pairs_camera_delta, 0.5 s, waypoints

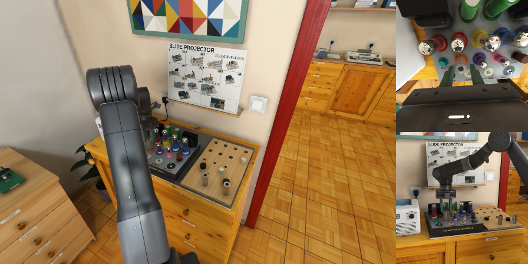R -242 31 923, 0 81 58, 89 27 -37, 38. Base. Camera 689, 0 -81 -58

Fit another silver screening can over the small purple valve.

position x=+70 y=-10 z=-69 | base forward=+0 left=+0 turn_left=+0.0
